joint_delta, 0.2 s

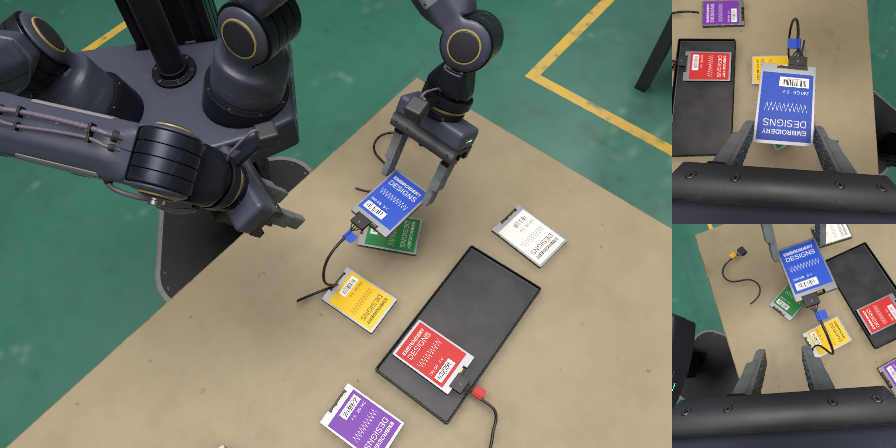R joints -18 62 48 68 -29 67 -52, 415 223 190, -21 46 -86, 91 41 0, 41. L joints 53 7 10 105 17 58 -105, 371 405 148, 32 -39 -86, -77 -63 0, 69. Torso joints 445. Camera 859 308 878, -51 -2 -86, 10 99 -8

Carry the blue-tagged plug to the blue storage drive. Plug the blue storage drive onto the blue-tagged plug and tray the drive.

R528490503501505516475500 L484508496491506450593490
